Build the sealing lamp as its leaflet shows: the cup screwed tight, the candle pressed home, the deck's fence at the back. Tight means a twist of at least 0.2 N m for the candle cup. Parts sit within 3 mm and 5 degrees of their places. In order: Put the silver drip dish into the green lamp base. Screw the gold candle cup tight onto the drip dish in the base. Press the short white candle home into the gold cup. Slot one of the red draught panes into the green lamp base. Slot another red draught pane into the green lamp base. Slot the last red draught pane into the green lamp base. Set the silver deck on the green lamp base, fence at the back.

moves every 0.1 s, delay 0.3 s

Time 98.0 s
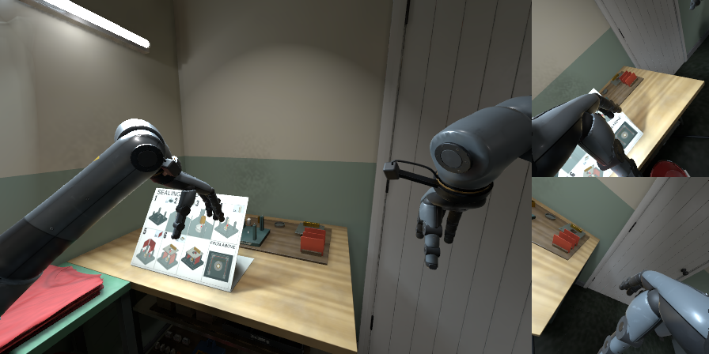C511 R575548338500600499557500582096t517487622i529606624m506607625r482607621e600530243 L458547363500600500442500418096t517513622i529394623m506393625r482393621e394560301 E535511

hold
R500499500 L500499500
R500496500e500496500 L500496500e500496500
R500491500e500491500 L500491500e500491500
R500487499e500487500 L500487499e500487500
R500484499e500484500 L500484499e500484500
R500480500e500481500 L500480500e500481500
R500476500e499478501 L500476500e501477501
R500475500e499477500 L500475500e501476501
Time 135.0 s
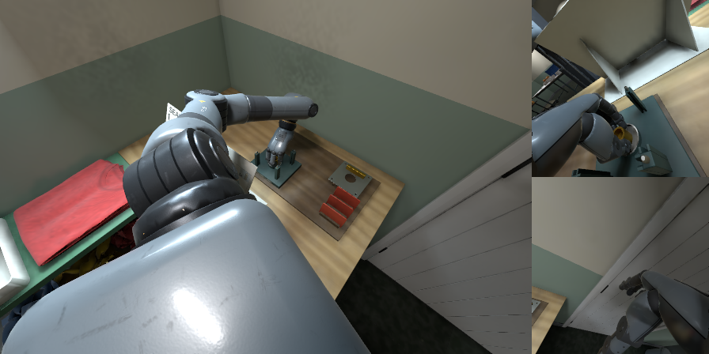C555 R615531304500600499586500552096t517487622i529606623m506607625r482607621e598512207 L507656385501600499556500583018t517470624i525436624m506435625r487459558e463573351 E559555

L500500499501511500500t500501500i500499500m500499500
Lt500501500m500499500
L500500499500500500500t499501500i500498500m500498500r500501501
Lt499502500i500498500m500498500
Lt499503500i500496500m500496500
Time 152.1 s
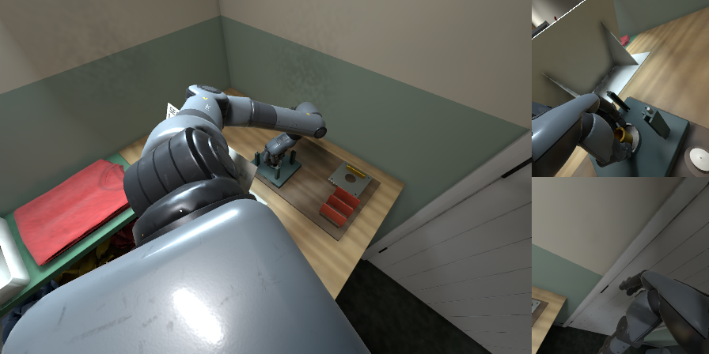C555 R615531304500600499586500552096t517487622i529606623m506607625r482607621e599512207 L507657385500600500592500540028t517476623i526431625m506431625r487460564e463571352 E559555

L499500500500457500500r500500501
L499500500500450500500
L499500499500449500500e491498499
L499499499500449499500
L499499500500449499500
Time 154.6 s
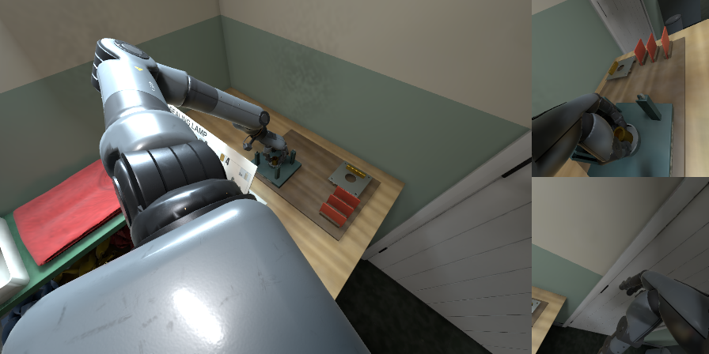C555 R615531304500600499586500552096t517487622i529606623m506607625r482607621e598512207 L506656385500600500400500494022t517472624i525435625m506434625r487460567e433546344 E559555

L499500500500520500500t504469487i499516494m500516493e497521497
L500499500500538500500t504471488r500500497
L500499500500548500500i499516494r500500497
L500499500500551500500t503472489i499515495r500500497e526534508
L500499500500551501500t503474490i499514495m500514494r500500497
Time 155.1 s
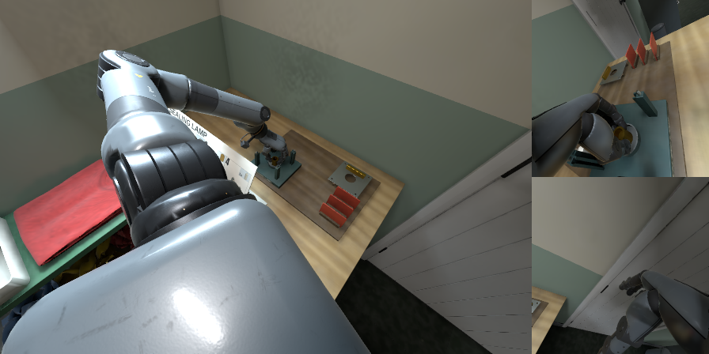C555 R615531304500600500586500552096t517487622i529606623m506607625r482607621e599512207 L506657385500600500403500523017t517470623i525436624m506436624r487460564e433556344 E559555

L500499500500551501500t503475491i499513496m500513495r500500497
L500499500500551501500t503477492i499512496m500512495
L500499499500551501500t502478493m500511496r500499498
L500499499501551501500t502479493i499511497m500510496e533507509
L500499500501551501500t502480493i499510497r500499499
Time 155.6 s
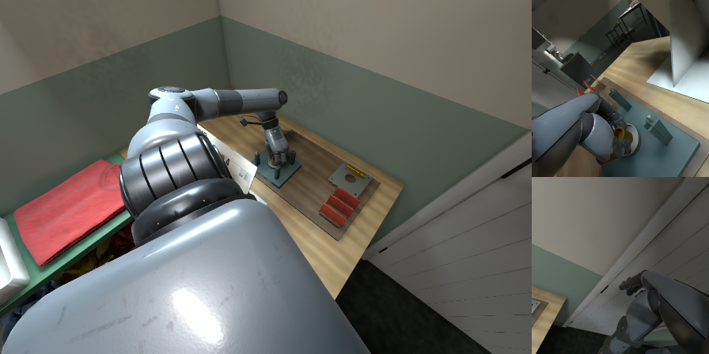C555 R615531304500600499586500552096t517487622i529606623m506607625r482607621e598512207 L506657385501600500465500594017t517470623i525436624m506436624r487460559e450571348 E559555

L500499500501551501500t502480494i499509498m500508497r500499499
L500499499501552501500t502481494r500499499
L501500499501552501500r500499499
L501500499501548501500t502482494i499508497
L500499499501534501500
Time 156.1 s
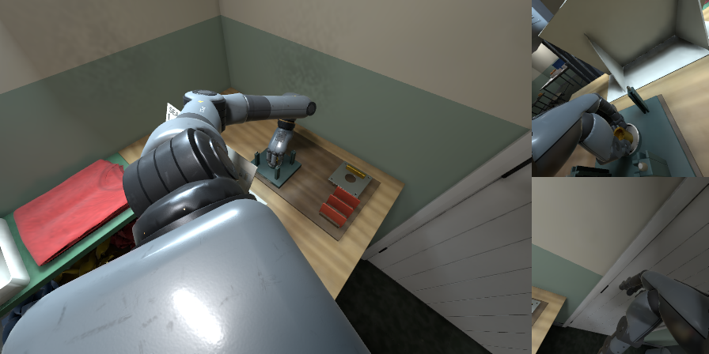C555 R615531304500600499586501552096t517487622i529606623m506607625r482607621e598512207 L507657385501600500549500587018t517471623i525437625m506436624r487458557e462573350 E559555

L500499499500519500500t501487496i500506498m500506498
L500499499500508500500t500495499i500502500m500502499
L499499499501502500500t499500500i500500501m500499500
Lt499501500i500499500m500499500
Lt499501500i500498500m500498500
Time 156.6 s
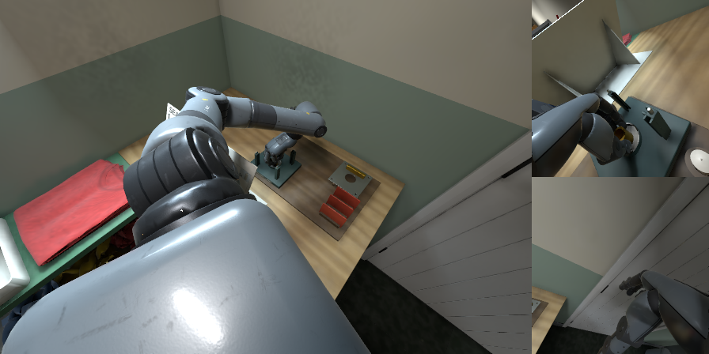C555 R615531304500600499586501552096t517487622i529606623m506607625r482607621e598512207 L507657385500600499592500540019t518471623i525436625m506436625r486458556e463572351 E559555

L500500500t500502500m500497500
Lt500503500i500497500m500496500
hold
Lt500501500i500497500r500501503
Lt499500500r500502506
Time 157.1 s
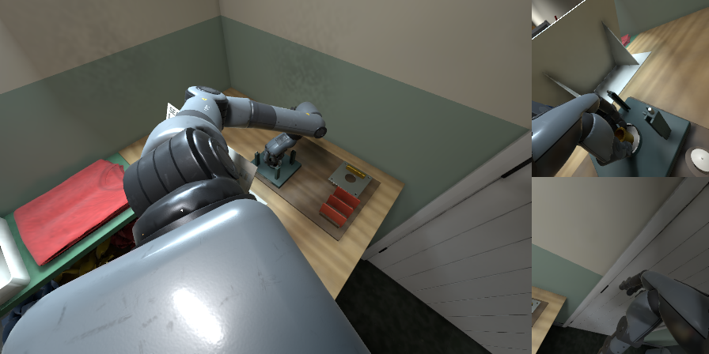C555 R615531304500600499586500552096t517487622i529606623m506607625r482607621e599512207 L507657385500600500592500540026t518475624i525433625m506432625r486458556e463572351 E559555

Lr500502506
Lr500501506
L500500500500499500500r500500504
L500500500500493500500r500500503
L500500499500483500500e504500501
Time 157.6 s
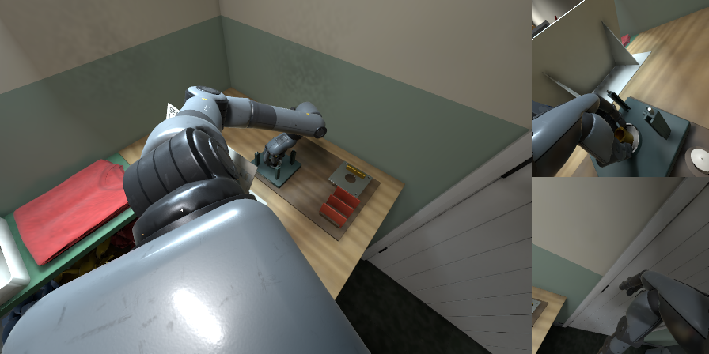C555 R615531304500600499586500552096t517487622i529606623m506607625r482607621e599512207 L507657385500600500592500540029t517476624i526430625m506431625r487460563e463572351 E559555

L499500500500465500500
L499500500500450500500
L498500499500443499500
L498500499500442499500
L498499500499442499500
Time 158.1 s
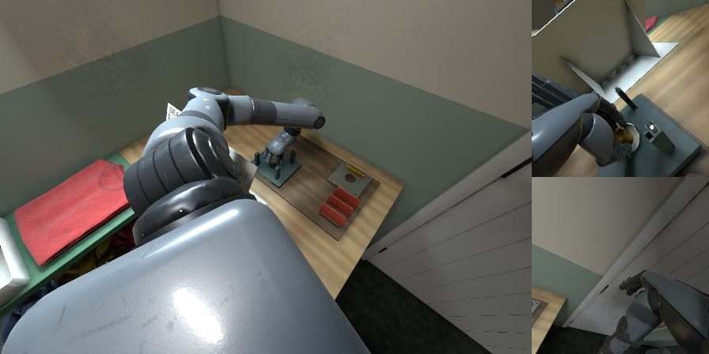C555 R615531304500600500586500552096t517487622i529606623m506607625r482607621e598512207 L507657385500600500561500579029t517476624i526430625m506431625r487460566e464573351 E559555

L499499500500442499500e468490495
L499499500500441500500
L500499499500441499500
L500500499500442499500e456474487
L500499499500442499500
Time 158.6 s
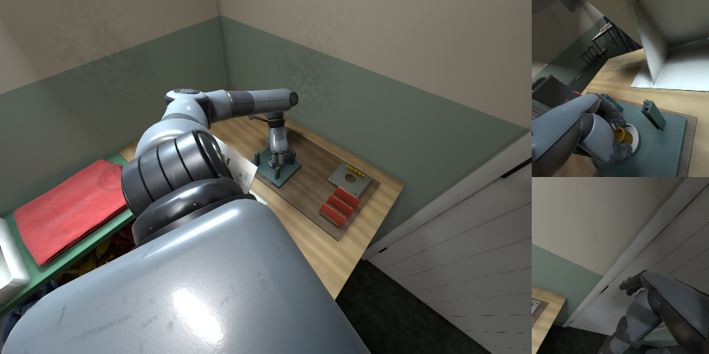C555 R615531304500600499586501552096t517487622i529606623m506607625r482607621e599513207 L507657385499600501467499594029t517476624i526430625m506431625r487460566e454572349 E559555

L500499499500443499500
L500500498501449498500e486456497
L501500498501469498500
hold
hold
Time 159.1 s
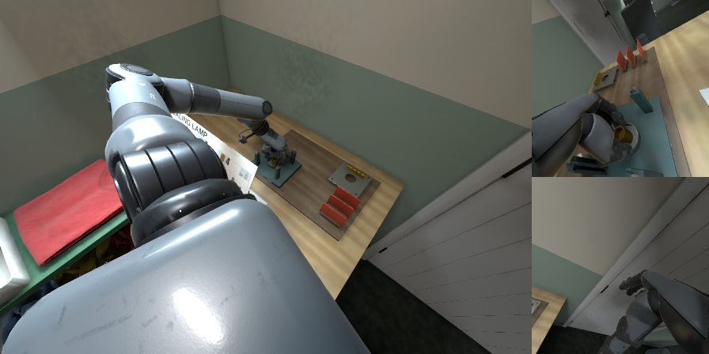C555 R615531304500600499586500552096t517487622i529606623m506607625r482607621e599512207 L506657385499600499401499513029t517476624i526430625m506431625r487460566e433556344 E559555

L500500500500500500500
hold
hold
Lt500497500i500505499m500503500
Lt500495500i499507499m500505500
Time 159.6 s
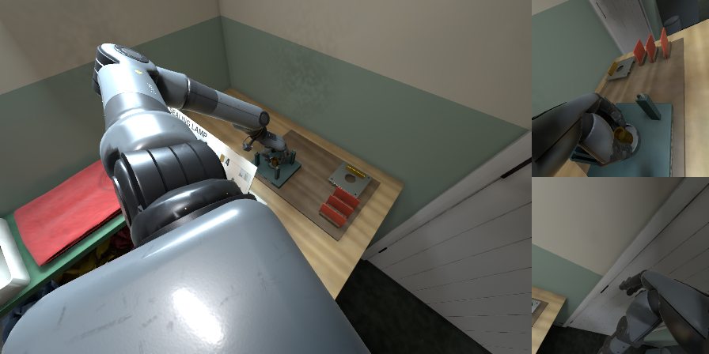C555 R615531304500600499586500552096t517487622i529606623m506607625r482607621e599513207 L506657385500600500400500495029t517476624i526430625m506431625r487460566e433548344 E559555

Lt500495500m500505500
L499500500t500496500i500504500m500505500
Lt501493498i500502499m500503498
L499501500501503500500t502479493i499509497m500510495r500500498
L499501500501520501500t504469487i499515494m500515492r500500497
L499500501500538501500t503472489i499515495m500514494r500500497e503536498
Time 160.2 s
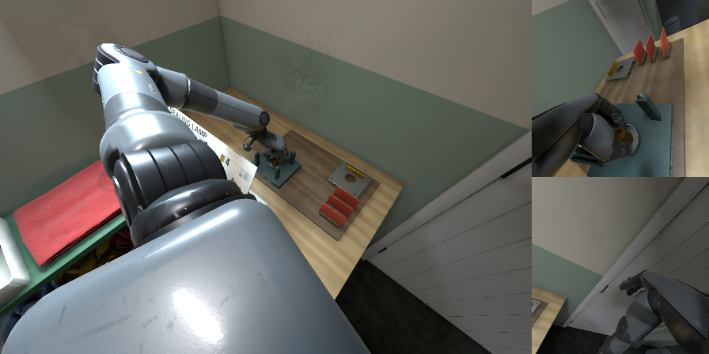C555 R615531304500600499586500552096t517487622i529606623m506607625r482607621e599513207 L506657385500600500400500495021t517472624i525436625m506435625r487460566e433548344 E559555

L500500501499548500500i499515495m500515494r500500497
L500499501499551500500r500500497
L500500500500551501500t503474490r500500497e535525512
L500500500501551501500t502476491i499514496m500514495r500500497
L500500500500551501500t502477492i499513496m500512495
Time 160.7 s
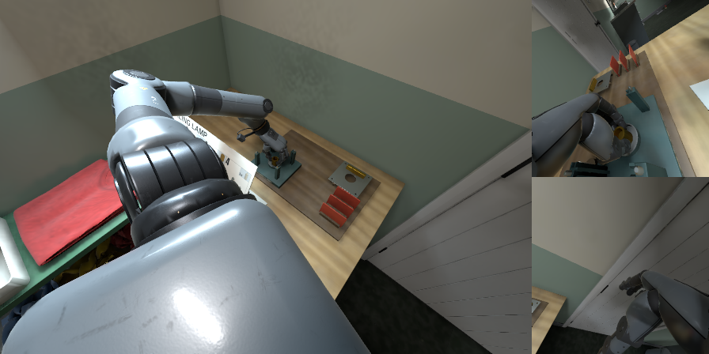C555 R615531304500600500586500552096t517487622i529606623m506607625r482607621e599512207 L506657385500600500414500552017t517469623i525436624m506435624r487460562e438565345 E559555

L500500500500551502500t502478492i499512496r500499498
L500500500500551502500t502480493i499510497m500510496r500499498
L500500500500551501500t502481494
L500500499501552501500t502482494i499509497r500499499e519499504
L500500499501552501500m500509496
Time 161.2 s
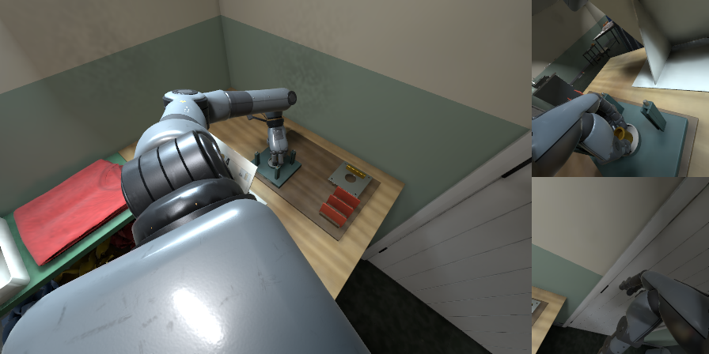C555 R615531304500600499586500552096t517487622i529606623m506607625r482607621e598512207 L506657385501600500494500600018t517470623i525437624m506436624r487459558e458573350 E559555

L500500500501551501500m500508497r500498499
L500500499501547501500t501485496i500507498m500506498r500499500
L500499499501530501500t500495499i500502499m500502499r500501500
Lt500501500i500499500m500499500
Li500499500m500498500
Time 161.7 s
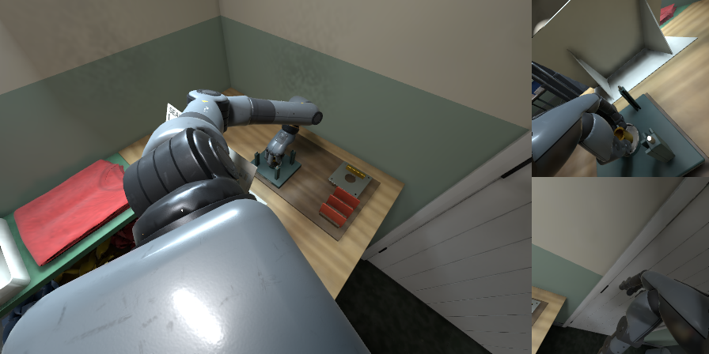C555 R615531304500600499586500552096t517487622i529606623m506607625r482607621e598512207 L507657385500600500579500561018t517471623i525437624m506436624r486457556e463573351 E559555

L500500500500500500500t500501500i500498500m500498500
Lt500502500i500497500m500498500
Lt500503500i500497500m500497500
hold
Li500499500r500501504
